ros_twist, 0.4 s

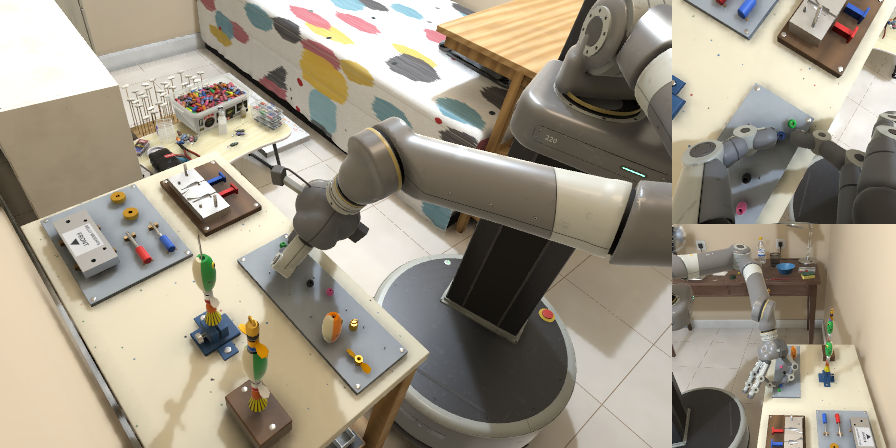R 468 -320 26, 9 -48 -87, -97 -25 4, 16, tips 0 -21 158, 30 122 160, 0 18 160, -30 125 156. Base. Camera 888 0 623, -62 -34 -71, -56 82 9

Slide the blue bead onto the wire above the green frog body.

twist: {linear: {x: 0.001, y: 0.001, z: -0.024}, angular: {x: 0.00, y: 0.00, z: 0.00}}
gripper: {position: 0.005}
thumb: {thumb_x: 0.000, thumb_y: 0.012, thumb_z: 0.000}
index: {index_x: 0.000, index_y: 0.000, index_z: 0.000}
middle: {middle_x: 0.000, middle_y: -0.017, middle_z: 0.000}
ring: {ring_x: 0.000, ring_y: 0.000, ring_z: 0.000}
cmd_vel: {linear: {x: 0.000, y: 0.000}, angular: {z: 0.000}}
